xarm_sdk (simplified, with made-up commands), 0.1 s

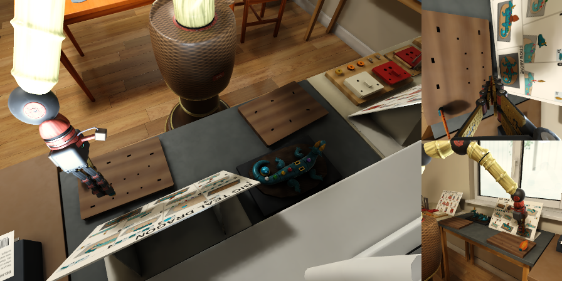R 463 -589 95, 39 -3 -92, 90 -22 38, 2. Camera 806 -441 694, -43 27 -86, 56 83 -2
arm.set_servo_cartesian([463.2, -588.8, 95.2, 157.4, -3.3, 77.6])
arm.set_gripper_position(13)

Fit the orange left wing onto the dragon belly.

arm.set_servo_cartesian([481.4, -522.0, 102.4, 158.0, -3.5, 78.1])
arm.set_gripper_position(2)
